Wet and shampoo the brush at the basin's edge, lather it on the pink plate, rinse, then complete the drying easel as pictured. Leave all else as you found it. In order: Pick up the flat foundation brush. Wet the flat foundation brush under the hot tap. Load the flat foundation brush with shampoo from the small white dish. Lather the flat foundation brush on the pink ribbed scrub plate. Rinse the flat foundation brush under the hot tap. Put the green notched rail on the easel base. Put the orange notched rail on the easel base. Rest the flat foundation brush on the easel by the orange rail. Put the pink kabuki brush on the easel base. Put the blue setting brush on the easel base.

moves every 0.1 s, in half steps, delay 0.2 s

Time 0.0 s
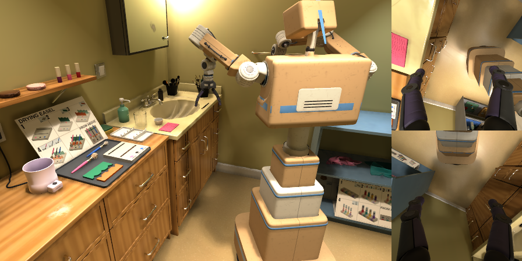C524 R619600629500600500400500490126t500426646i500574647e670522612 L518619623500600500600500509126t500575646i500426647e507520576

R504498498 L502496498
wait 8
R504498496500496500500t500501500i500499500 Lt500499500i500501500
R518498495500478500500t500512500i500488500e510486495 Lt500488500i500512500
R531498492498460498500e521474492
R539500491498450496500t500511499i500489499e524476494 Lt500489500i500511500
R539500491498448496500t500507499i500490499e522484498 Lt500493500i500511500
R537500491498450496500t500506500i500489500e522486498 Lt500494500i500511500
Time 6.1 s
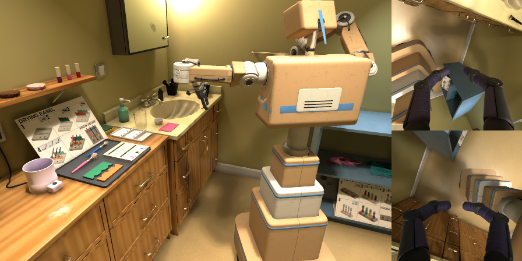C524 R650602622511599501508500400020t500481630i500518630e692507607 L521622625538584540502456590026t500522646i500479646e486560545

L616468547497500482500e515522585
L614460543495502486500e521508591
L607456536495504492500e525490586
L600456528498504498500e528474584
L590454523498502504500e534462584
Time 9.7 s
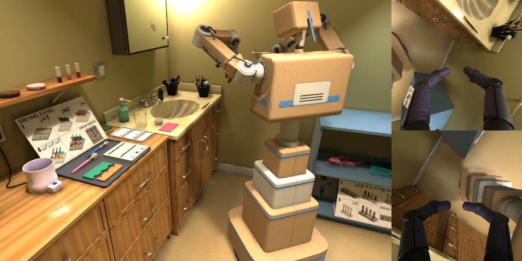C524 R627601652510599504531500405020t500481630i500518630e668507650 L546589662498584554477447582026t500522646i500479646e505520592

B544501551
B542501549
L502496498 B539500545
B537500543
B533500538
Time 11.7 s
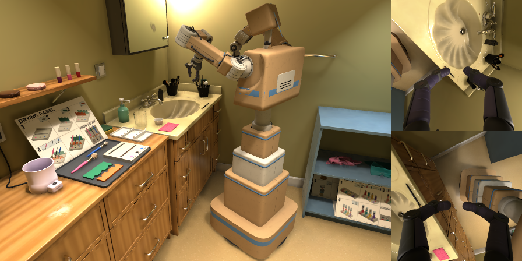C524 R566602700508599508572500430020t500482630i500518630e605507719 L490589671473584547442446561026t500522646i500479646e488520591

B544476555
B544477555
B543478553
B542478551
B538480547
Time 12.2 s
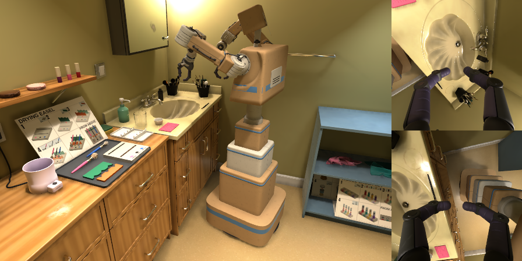C524 R543602716506599509584500446020t500482630i500518630e577507742 L473589672464584541431446548026t500522646i500479646e488520593

B533483542
B529485536
B524487530
B518490522
B512493515
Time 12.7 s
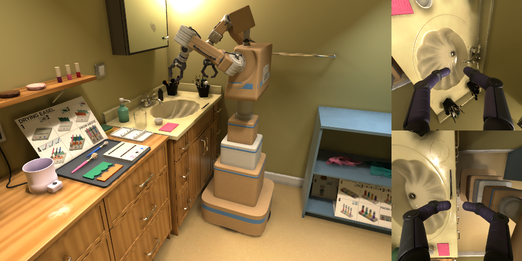C524 R522601725504599510592500461020t500482630i500518630e553507755 L460589670458584534424446537026t500522646i500479646e488520594

hold
hold
hold
hold
hold
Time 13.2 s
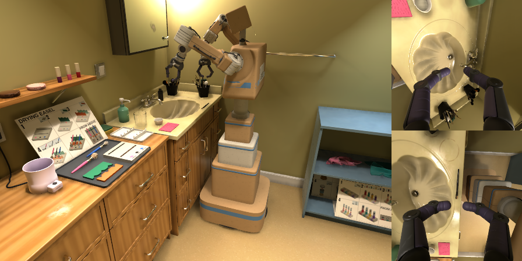C524 R517601726504599511593500464020t500482630i500518630e548507757 L458589670456584533423446534026t500522646i500479646e488520595

hold
hold
hold
R504500500 L504500500
R502510502e489524509 L502508502e488530503
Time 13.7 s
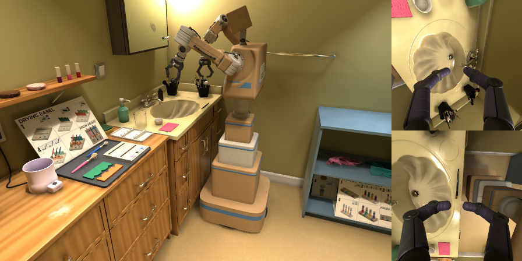C524 R517602726504599510593500464020t500482630i500518630e548507757 L457589670456584533423447534026t500522646i500479646e488520595

R502524502e481550517 L502522502e480556504
R502536502e479564518 L502538502e480570504
R502546500e477570514 L502546500e480574506
R504550500e479568512 L504548500e482572505
R504544502e485562509 L504544500e486564505
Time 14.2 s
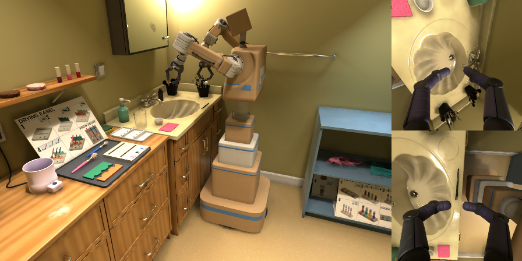C524 R517608726504599510593500464020t500482630i500518630e544519761 L457596670457584533422447534026t500522646i500479646e484534595

R504538502e488556507 L502538500e488558505
R504538500e488554505 L502536502e490556505
R502540500e486558505 L504540502e490556507
R502538502e488558507 L504538500e492552505
R502538502e488556507 L502538502e494546502
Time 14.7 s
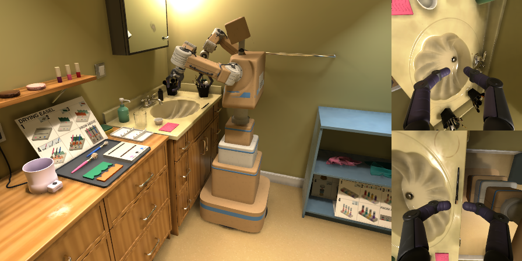C524 R517621726504599510593500464020t500482630i500518630e541535763 L457608670456584533423446534026t500522646i500479646e481550596

R504540500e486558505 L504538502e496542502
R504538500e486558505 L504536500e496540502
R504532500e488556505 L504530500e498536502
R502516502e494538502 L502514500e500526502
Le500512502
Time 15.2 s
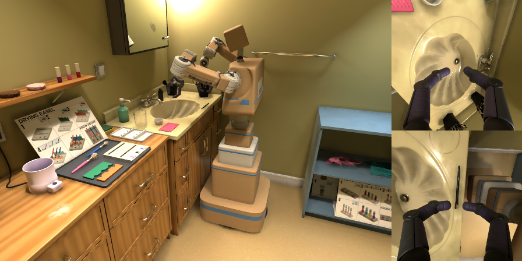C524 R517632726504599510593500464020t500482630i500518630e538550765 L457619670456584533423446534026t500522646i500479646e480561596

hold
L504498502
hold
hold
R504526500500502500500e498504496 L472506526505502508500e499498510
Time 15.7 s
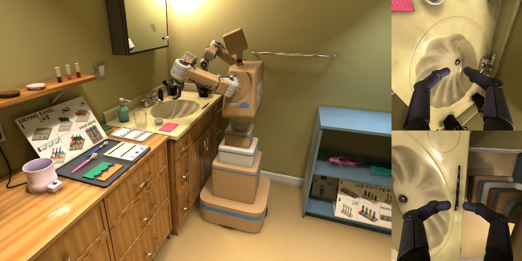C524 R517633726504599510593500464020t500482630i500518630e538552765 L457620670456584533423446534026t500522646i500479646e480562596

R506552500e493506492 L440514553509502513500e498498520
R506562500500502500500e491508489 L425514562511502517500e490512527
R504560500e491508489 L425512562513504519500e484530527
R506558500500502500500e485520491 L425514562513504519500e480546528
R506550502500504500500e482530497 L426514560513502519500e480552530
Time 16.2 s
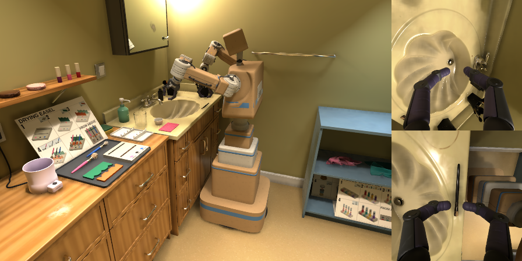C524 R517644726504599511593500462020t500482630i500518630e536553762 L444623680450577538428438532026t500522646i500479646e478564602

R504542502e484530501 L426514560514502521500e482550529
R504534500e488524501 L427516562514504521500e484546529
R502524500 L425516562513504519500
R502516500 L426514560513502519500
R502512500 L432516557513502519500
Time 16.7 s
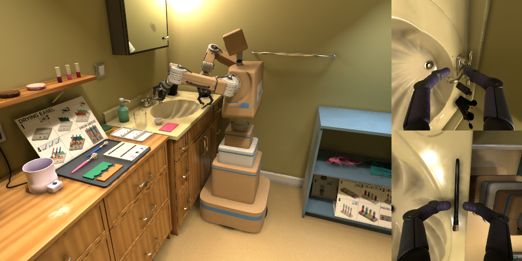C524 R518657726505599511592500461020t500482630i500518630e532560761 L424628697440564548440424526026t500522646i500479646e474575611

R502508500 L440516551511504517500
R504506500 L451520542509502513500
Ri500500501 L462524533507500510500
L474526524
Ri500500502 L481526517
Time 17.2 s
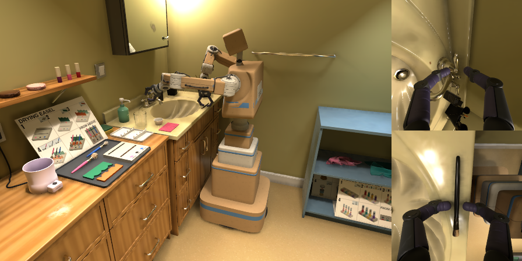C524 R518659726504599511592500461020t500482629i500518629e531561761 L407633711434552554450416520026t500522646i500479646e474586623

L491516509
Rt500502500i500497500
Rt500504499i500495498
hold
Rt500502500i500497499
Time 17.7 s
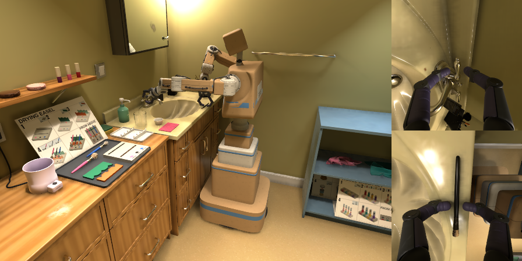C524 R518659726504599511592500461018t500482629i500517629e531561761 L403638714433550555452415519026t500522646i500479646e475589626

Rt500500501i500499501
Rt500499502i500501502
Rt500498502i500502502
Ri500503502 L502498498
Rt500498502
hold
Rt500497502i500504502 L504496500
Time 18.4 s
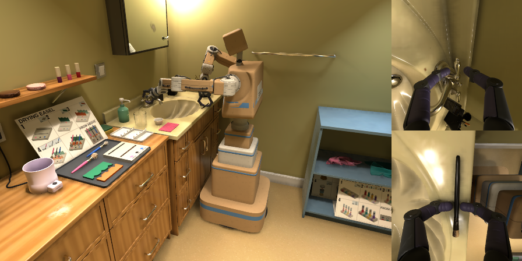C524 R518659726504599511592500461012t500485628i500513628e531561761 L403638714433550555452415519026t500522646i500479646e475589626

Rt500503500i500496499
Rt500509497i500488495
Rt500515493i500480488
Rt500514493i500480488
Rt500513493i500481488
Rt500513493
Rt500514493i500480487
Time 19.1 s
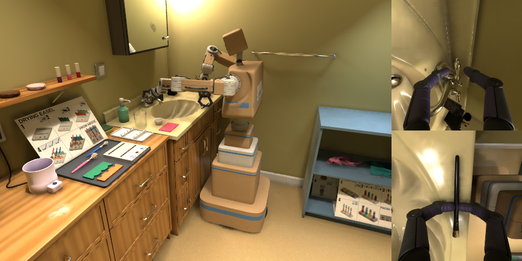C524 R518659726504599511592500461003t500490627i500509627e531561761 L403638714433550555452415519026t500522646i500479646e475589626

hold
Rt500513492
R504498500
R504490500
R502482502
R496474502t500510494i500483489
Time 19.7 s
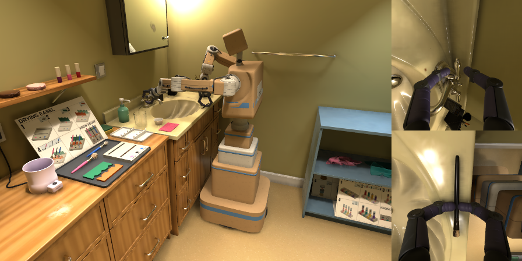C524 R518659726505599511592500461003t500490628i500510628e532561761 L403638714433550555452415519026t500522646i500479646e475589626

R488464505t500506497i500488493
R479452510t500504498i500491495
R469450512500498504500 L500500502
R459456513503496508500 L494504506
R449468514505494514500 L489506509
